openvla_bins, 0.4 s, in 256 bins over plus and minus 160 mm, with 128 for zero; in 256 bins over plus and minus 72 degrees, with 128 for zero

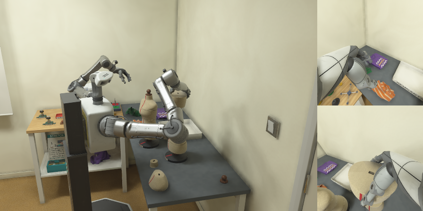R 117 -68 1758, -22 58 79, 93 -11 34, 104, tips 8 -18 129, 25 119 132, 7 114 135, -11 111 131. L -262 -206 2282, 52 85 8, -37 31 -88, 59, tips 12 -13 134, 25 -89 136, 7 -88 135, -11 -43 71. Base. Camera 985, 0 -94 -34

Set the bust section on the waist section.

128 133 129 128 128 128 252 128 128 128 128 129 128 128 128 128 128 128 128 128 128 128 128 128 128 146 128 128 128 128 128 128 128 128 128 128 128 128 128 128 128
